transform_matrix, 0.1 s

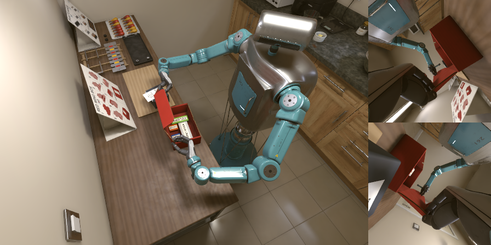R 571 -167 1064, 73 67 -13, -66 74 11, 0, tips 14 36 123, 18 51 125, 5 51 123. L 568 164 1050, 73 -67 -13, 66 74 -12, 1, tips 15 -39 123, 20 -54 124, 5 -55 124. Base. Camera 642 615 1897, -15 -54 -83, -96 28 -1
right matrix: -0.175 -0.660 0.731 0.571 -0.005 0.743 0.670 -0.167 -0.984 0.114 -0.134 1.064; gripper: 0.000; thumb: 0.014 0.036 0.123; index: 0.018 0.051 0.125; middle: 0.005 0.051 0.123
left matrix: -0.176 0.658 0.732 0.568 -0.001 0.744 -0.669 0.164 -0.984 -0.118 -0.130 1.050; gripper: 0.001; thumb: 0.015 -0.039 0.123; index: 0.020 -0.054 0.124; middle: 0.005 -0.055 0.124
base: 0.000 0.000 0.000

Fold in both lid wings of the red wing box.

right matrix: -0.178 -0.498 0.849 0.549 -0.005 0.863 0.505 -0.159 -0.984 0.086 -0.156 1.062; thumb: 0.017 0.051 0.118; index: 0.019 0.037 0.119; middle: 0.005 0.048 0.122
left matrix: -0.174 0.504 0.846 0.548 0.001 0.859 -0.512 0.156 -0.985 -0.088 -0.150 1.048; gripper: 0.000; thumb: 0.017 -0.052 0.118; index: 0.020 -0.044 0.120; middle: 0.005 -0.050 0.122
